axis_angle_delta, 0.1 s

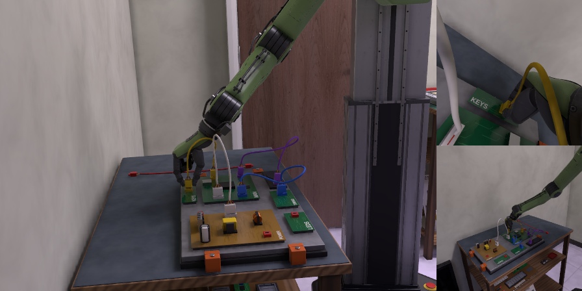R 367 -609 840, -2 -3 -100, 11 -99 2, 3, tips 15 35 124, 15 61 125, 7 45 63, -10 43 56. Base. Camera 1546 -379 1271, -96 -12 -27, -11 99 -5

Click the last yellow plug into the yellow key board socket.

position: -0.3 -0.2 -0.8; rotation: 0.63 0.77 -0.07 0.6; gripper: 0.0; thumb: 0.7 4.0 -2.2; index: 0.9 -3.9 -2.3; middle: 0.0 0.0 0.0; ring: 0.0 0.0 0.0
base: 0.0 0.0 0.0
